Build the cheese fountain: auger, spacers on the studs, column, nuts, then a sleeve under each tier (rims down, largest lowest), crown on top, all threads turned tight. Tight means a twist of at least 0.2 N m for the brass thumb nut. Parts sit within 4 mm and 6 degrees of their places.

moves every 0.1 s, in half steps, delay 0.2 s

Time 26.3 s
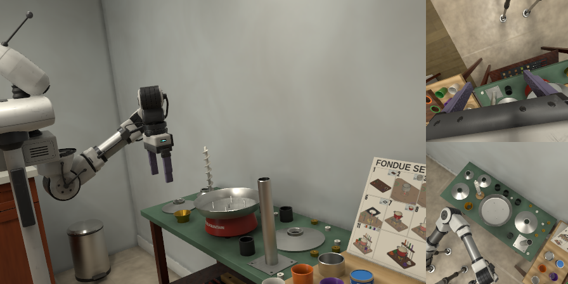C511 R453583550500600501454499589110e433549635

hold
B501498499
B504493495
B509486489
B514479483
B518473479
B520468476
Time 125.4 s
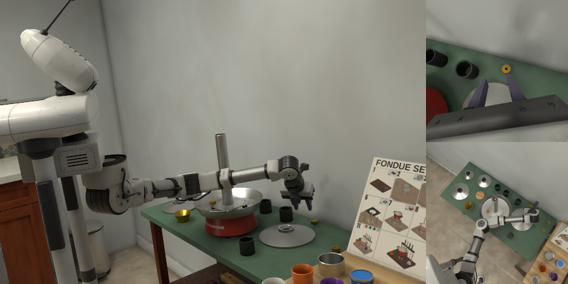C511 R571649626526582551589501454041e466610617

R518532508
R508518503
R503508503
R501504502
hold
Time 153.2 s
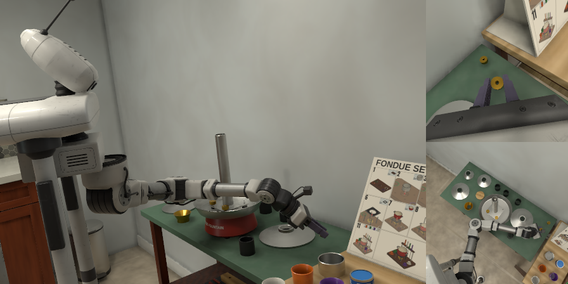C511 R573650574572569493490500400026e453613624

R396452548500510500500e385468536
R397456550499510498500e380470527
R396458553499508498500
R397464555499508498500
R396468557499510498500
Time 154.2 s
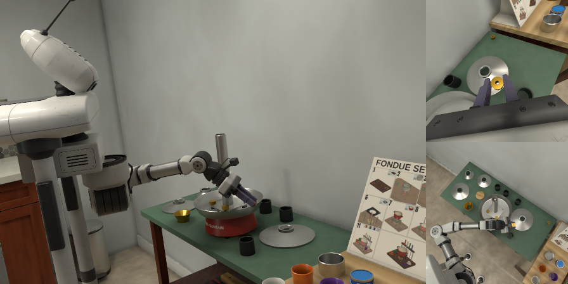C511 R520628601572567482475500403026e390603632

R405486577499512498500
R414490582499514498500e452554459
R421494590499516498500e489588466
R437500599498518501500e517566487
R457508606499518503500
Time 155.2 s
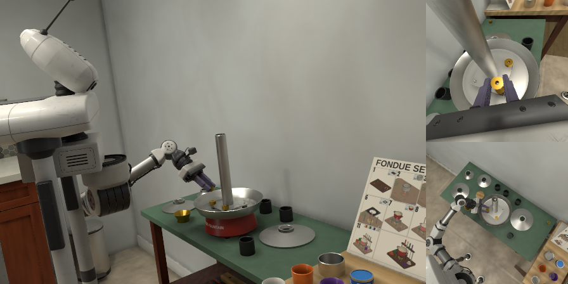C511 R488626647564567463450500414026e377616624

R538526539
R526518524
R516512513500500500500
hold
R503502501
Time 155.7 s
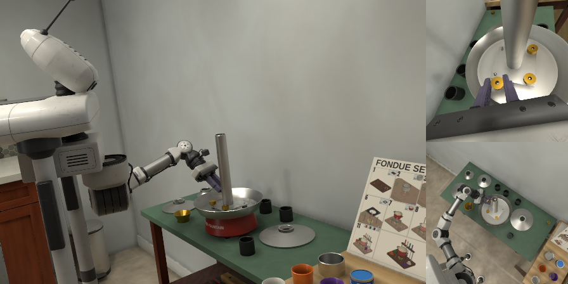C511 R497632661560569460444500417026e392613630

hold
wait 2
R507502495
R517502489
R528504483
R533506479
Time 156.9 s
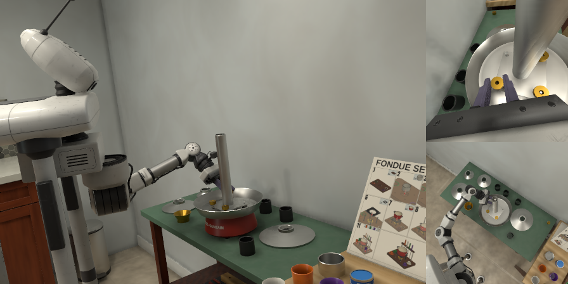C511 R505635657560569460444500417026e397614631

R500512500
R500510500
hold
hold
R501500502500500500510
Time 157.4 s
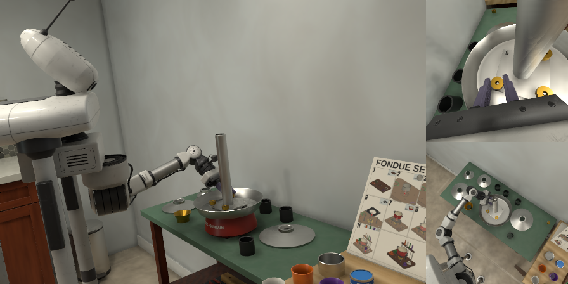C511 R506638657560569459444500417026e397615631

R501500502500500500504
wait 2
R500500500
hold
R505500492
R516502479
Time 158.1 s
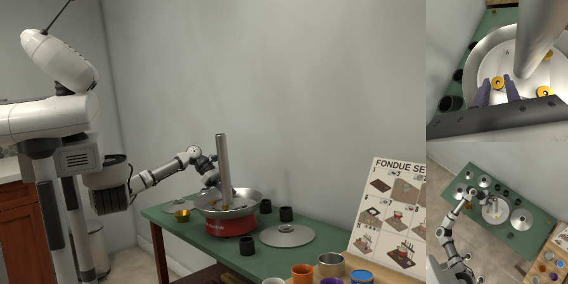C511 R506638657560569459444500417030e397615631

R521502481
R518502497
R498502518
R466500534
R454500531
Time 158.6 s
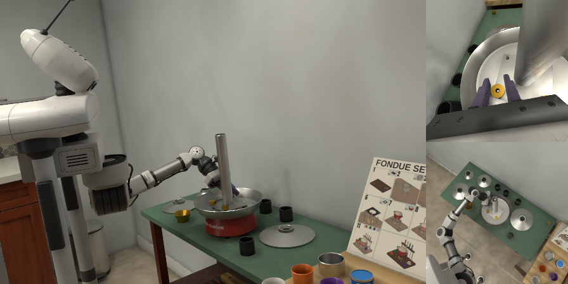C511 R509638654559569459444500417030e399616631

R465500514
R497500486
R532500466
R544500470
R534502489
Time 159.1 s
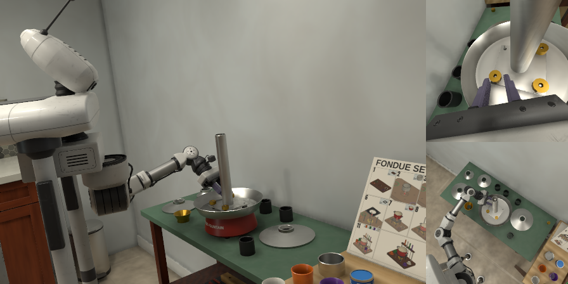C511 R503639658560569460444500417031e395616630

R504500516
R466500534
R452500531
R465500514
R499500485
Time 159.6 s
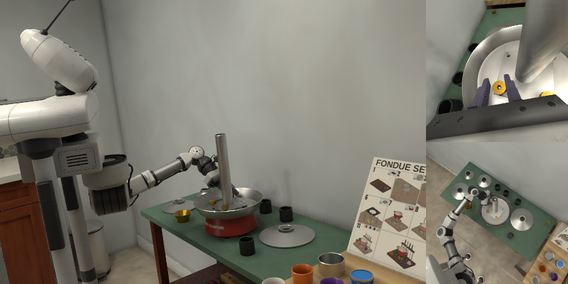C511 R507639657559569459443499418031e398615631

R532500466
R544502470
R534504489
R504502516
R468498534
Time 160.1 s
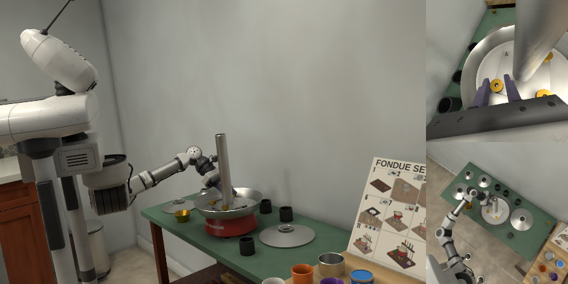C511 R508639655560569460444500417030e397616631

R454500531
R465500514
R497500486
R532500466
R544502470
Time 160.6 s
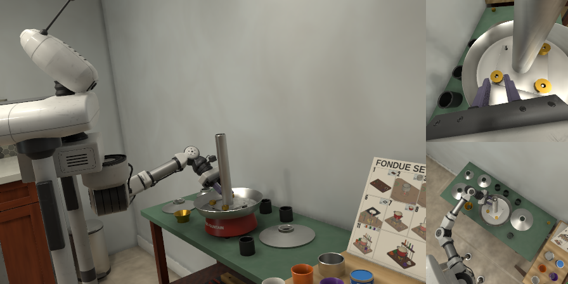C511 R503639659560569459444500417030e396616630

R534502489
R504500516
R468500534
R452500531
R465500514
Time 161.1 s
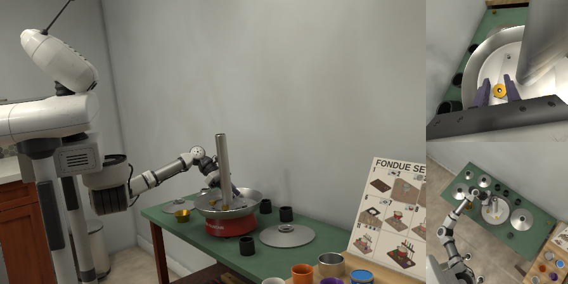C511 R509639655559569459443499418031e399616631

R497500486
R532502466
R545500472
R534502489
R501500515
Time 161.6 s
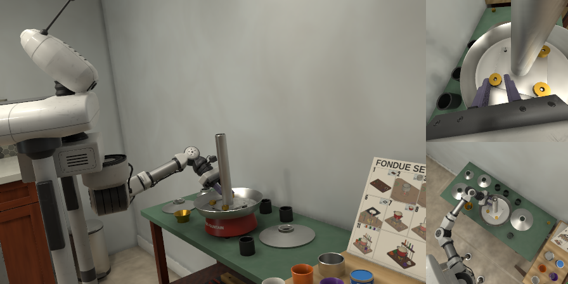C511 R505639657560569460444500417031e396616630

R466500534
R454498531
R465498514
R497500486
R532502466
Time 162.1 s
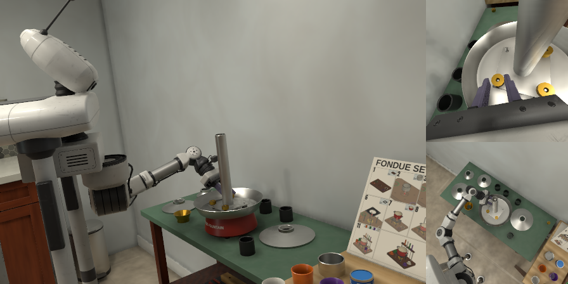C511 R504639659559569459444499417030e397616630

R544502470
R534502489
R504500516
R468500534
R452500531
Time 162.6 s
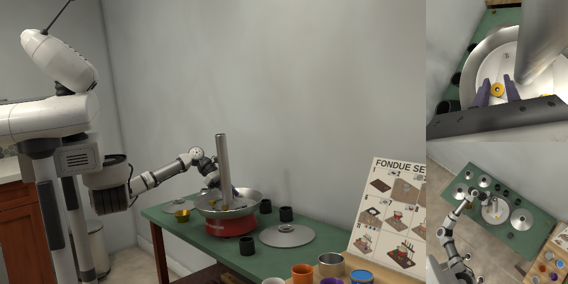C511 R509639655560569459444500417030e399616631

R464500512
R491500493
R517500487
R524500491
R515502494
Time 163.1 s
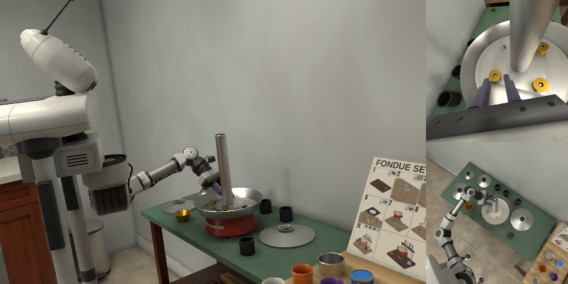C511 R502639658560569459444500417030e395616630

R504500499
R502500499
hold
hold
hold
R510500488
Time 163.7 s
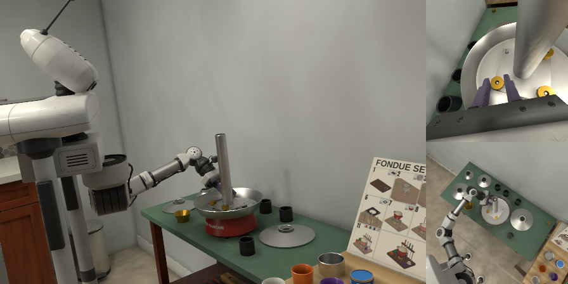C511 R506639657560569459444500417030e397616630

R519498478
R521500488
R512500508
R483500528
R455498534
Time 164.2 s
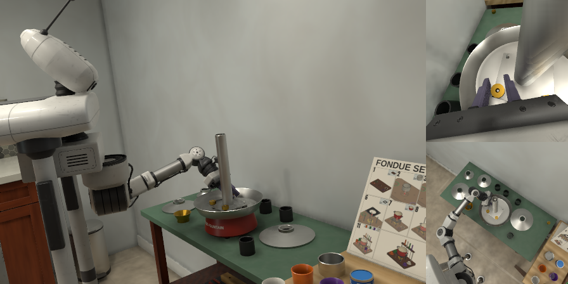C511 R509639654559569459444500417030e398616631

R456498525502498499500
R478500500
R516502475
R543502466
R541500480
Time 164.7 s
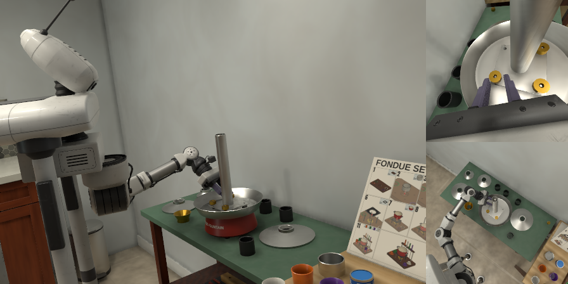C511 R503639658560569460444500417030e395616630

R520500503
R484500525
R457500534
R456500525
R478500500
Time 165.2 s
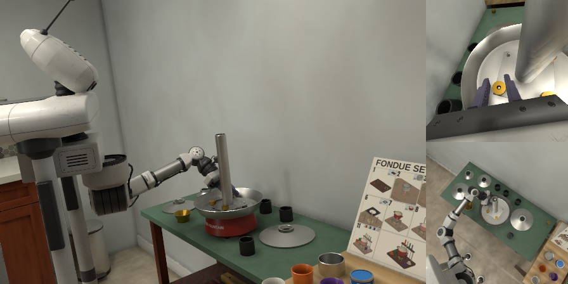C511 R507639657559569459444500417031e399616631

R516500475
R543500466
R543500477
R520500503
R486500525
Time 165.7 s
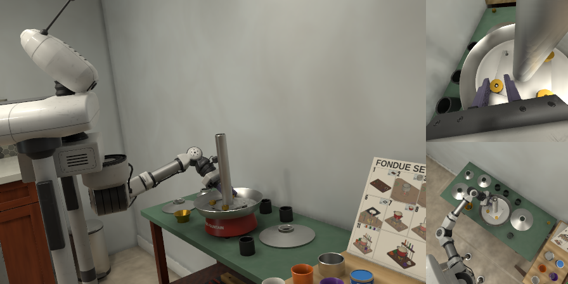C511 R508639655560569460444500417030e397617630

R457500534
R455500524
R478500500
R516500475
R543500466
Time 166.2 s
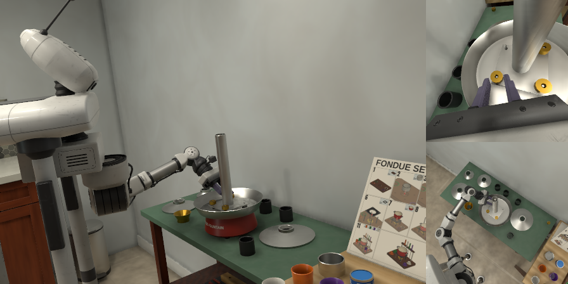C511 R503639659560569459444500417030e396616630

R543502477
R522502500
R485500527
R455500534
R455500524
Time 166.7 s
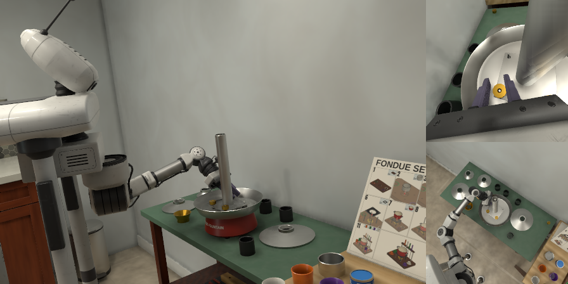C511 R509639655559569459444500417031e399616631

R478500500
R516500475
R543500466
R543502479
R522502500
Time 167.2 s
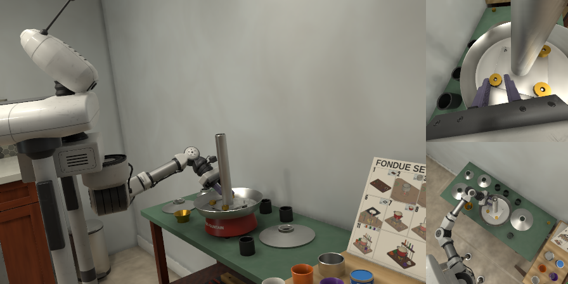C511 R505639657560569460445501417031e395617630

R484500525
R455500534
R457498523
R478498500
R514500475
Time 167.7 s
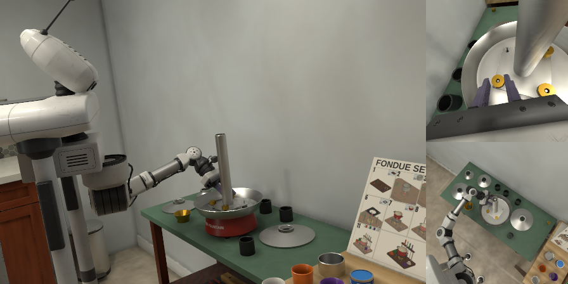C511 R504639659560569459444500417030e397616630

R543502466
R545506476
R522502500
R486500525
R458498535
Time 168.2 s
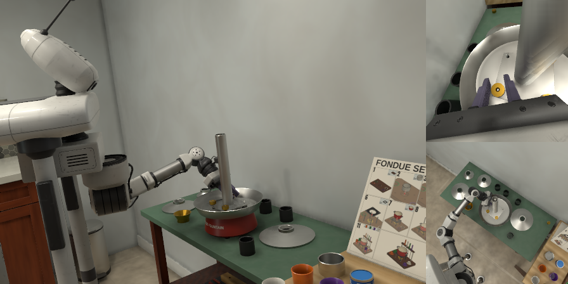C511 R509640655560570460444500417030e398617631

R456498525
R475500503
R512500476
R543500466
R545504476
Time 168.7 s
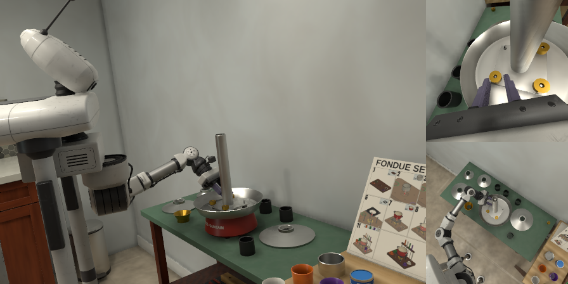C511 R503639658560569460444500417030e395617630

R522502500
R483500524
R457500534
R454500526
R474498504
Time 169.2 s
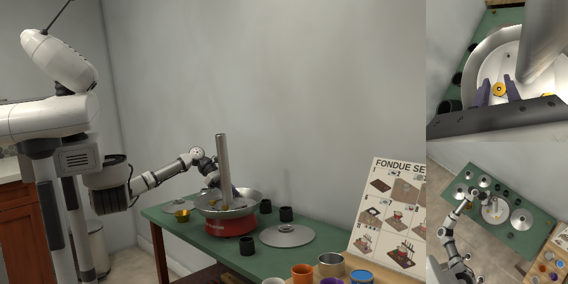C511 R507639656560569459444500417031e399616631

R504500488
R523502487
R522502490
R511500496
hold
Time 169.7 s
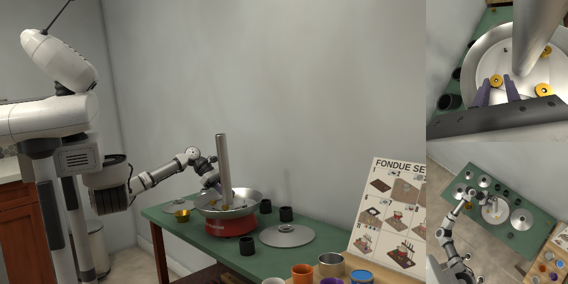C511 R505639657560569460444500417030e396617630

hold
hold
R500500500500500500470
hold
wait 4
R500500500500510500500
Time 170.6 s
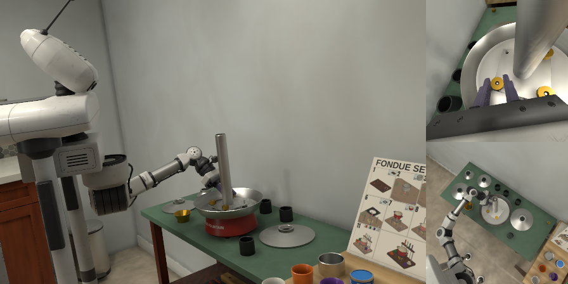C511 R506639657560569460444500417026e397616630

R499500498500530500500
R499500498500542500500
R499500498500542500500
R499500498502532499500
hold
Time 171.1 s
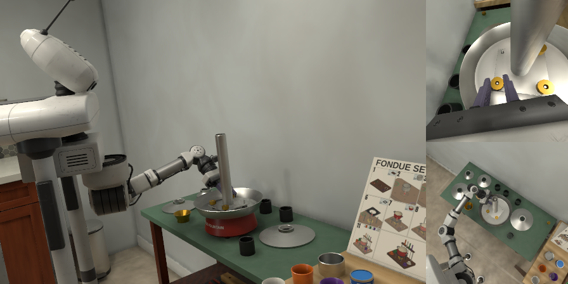C511 R506639657552569450430500428026e404614632

hold
hold
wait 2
R500500500500500500513
hold
hold
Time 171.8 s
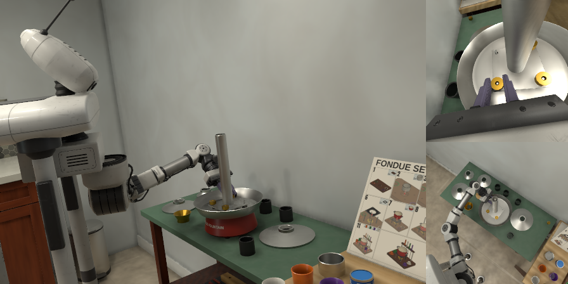C511 R506639656544569443421500439025e410611633

hold
hold
hold
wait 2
R497492503
R495484508
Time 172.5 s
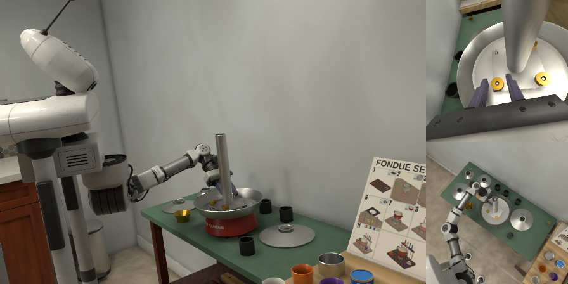C511 R506639656544569443421500439038e410611633

R496472512
R505466513
R537464507
R574468497
R603472490
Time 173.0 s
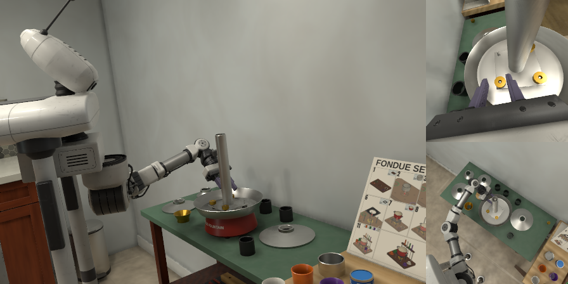C511 R506633659544569443421500439038e411608634

R615478486
R614484484
R603492484
R585498487
R563502491
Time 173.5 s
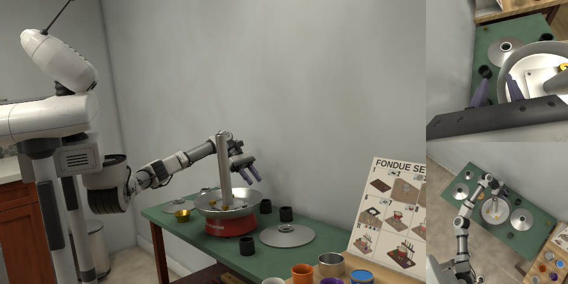C511 R533627656544569443421499439038e435600633

R539502496
R522500500
R511500500
hold
hold
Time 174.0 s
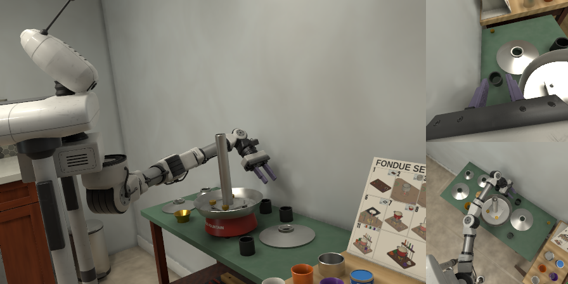C511 R545627654544570443421500439038e452595628

hold
hold
B497498502
B490490508
B482482514
B478477516
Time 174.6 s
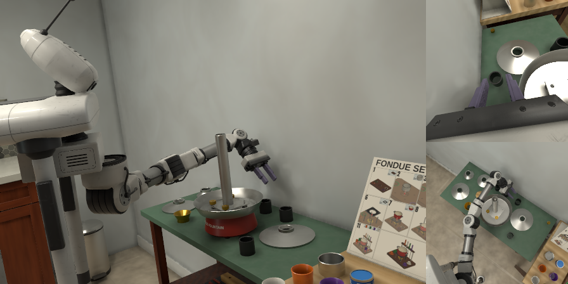C511 R545627654544570443421500438038e452595628

B482481513
B491491507
hold
hold
hold
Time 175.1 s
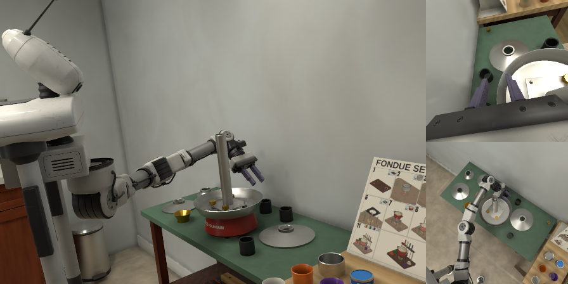C511 R533626652547570445424500435038e441595622

hold
hold
hold
R502492499500498500503
R505480496500496500500
R510460492500494500500
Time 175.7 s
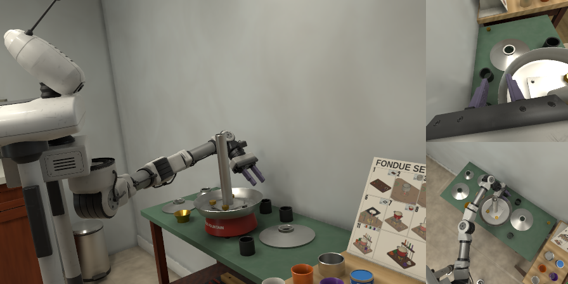C511 R533627653547570445424500435038e441595622

R515442488500490500500
R521424481501484502500
R527412475501480502500
R533410464503476503500
R537414456504474505500
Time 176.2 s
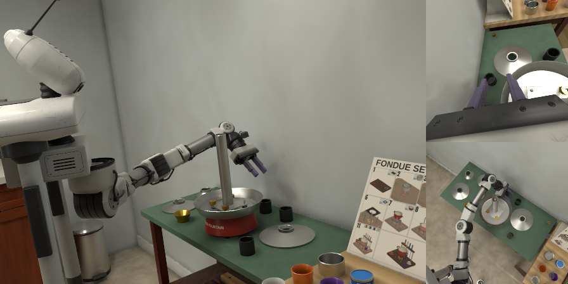C511 R537615650550570449429500429041e438591624

R540430444505472507500
R544450431505472507500
R547480422505472509500
R548506417505474513500
R547530416505476513500
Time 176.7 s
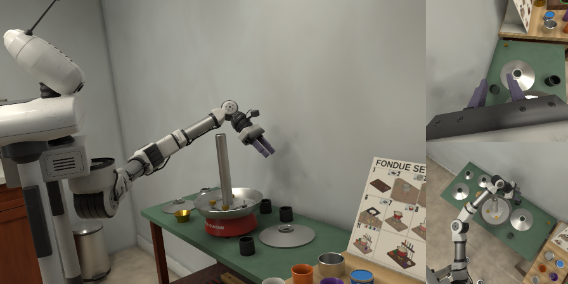C511 R547595637557574465448500414041e434581625

R547546416504478511500
R546560420504480511500
R548568424502482512500
R547576428501484508500
R551580431500488506500
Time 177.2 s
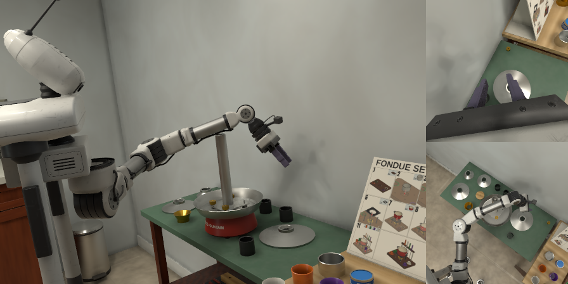C511 R559604615554582482468500405041e439577622

R553582437502490506500
R556584440501490504500
R560588445501490502500
R562590450500492500500
R564588454499494498500
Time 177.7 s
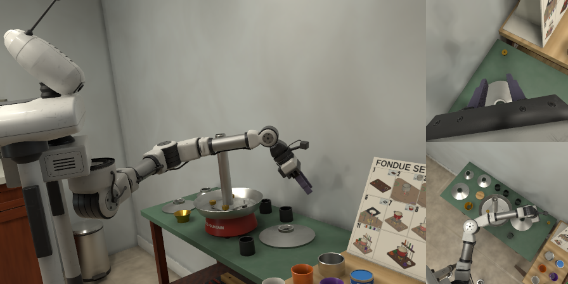C511 R573625597551585489479500402041e453581616

R565588458499496496500
R561582464500496494500
R555572470
R543554479500498496500
R531540486
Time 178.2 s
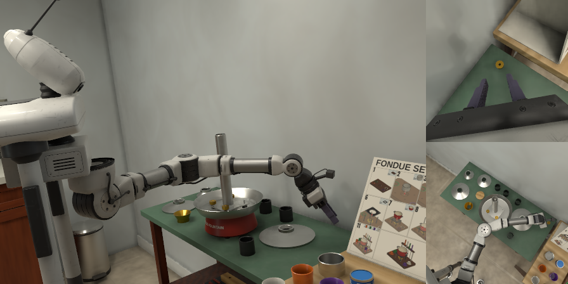C511 R589648585553584491484500401041e469592605

R519526495
R511514496499500498500
hold
R502500499
hold
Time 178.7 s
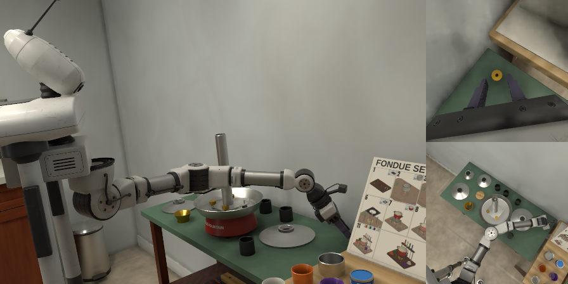C511 R597658581555583491485500401041e475598598

hold
hold
R506508500
R515516499
R520524497
R519528499499500498471
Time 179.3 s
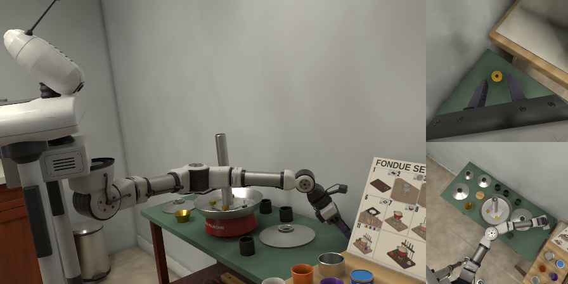C511 R597658581555583491485500401041e476599597

R515524499
R508516499
R504506499
hold
hold
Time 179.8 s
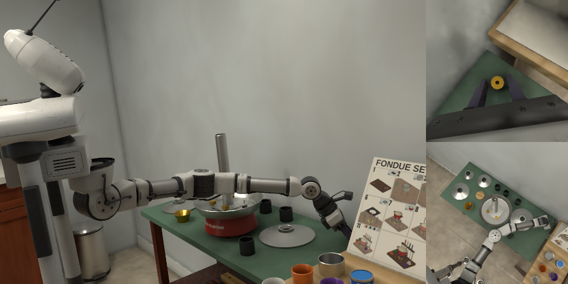C511 R602664581556583491485499401041e479603592

hold
hold
R500500500
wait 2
R500492500
R498482501500498500500
R490474508501490502500
R480474516501482502500
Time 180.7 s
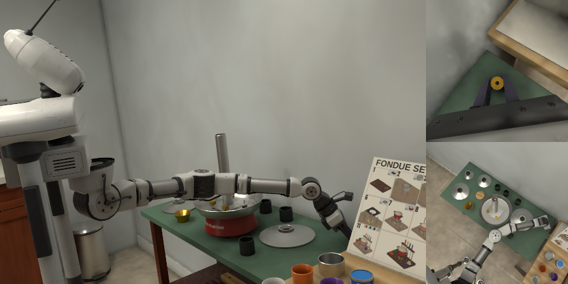C511 R602664581556583491485500401026e479603592

R471472526500470500500
R462474536500460500500
R454474541499456503500
R450474543499452503500
R446474542499450503500
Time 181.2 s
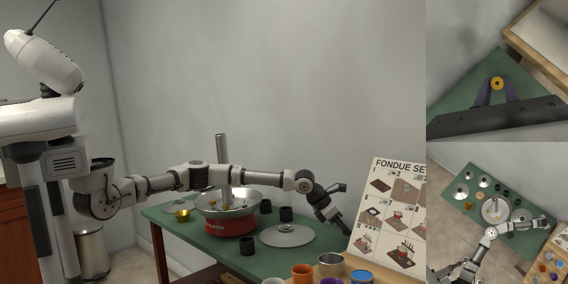C511 R596657586556583503506500400026e474595599

R446474542501450502500
R444474543500450500500
R444474543500450500500
R441472542498450501500
R441470542500450500500
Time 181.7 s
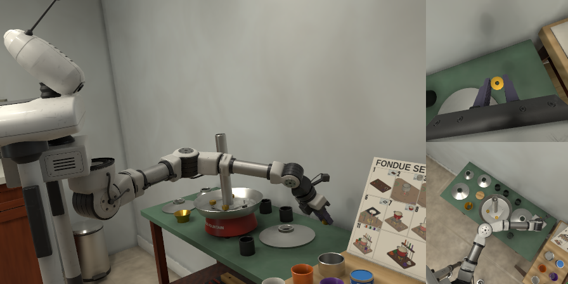C511 R582650597549583527548500412026e467585606

R439470541501450502500
R438468539501450502500
R438468539500452500500
R436468540500452500500
R435468538500452500500
